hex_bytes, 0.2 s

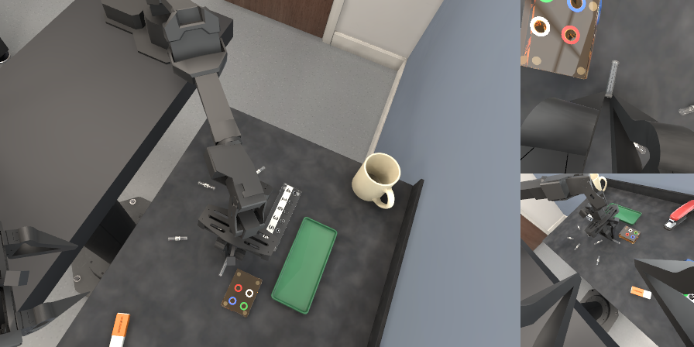R -215 505 91, 63 71 31, 42 2 -91, 66. L -5 731 172, -14 97 -21, -90 -4 43, 7. Camera 1544, 7 89 44, 100 -8 0

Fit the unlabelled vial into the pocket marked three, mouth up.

8008008008008008000008048198017DA8017FAF46
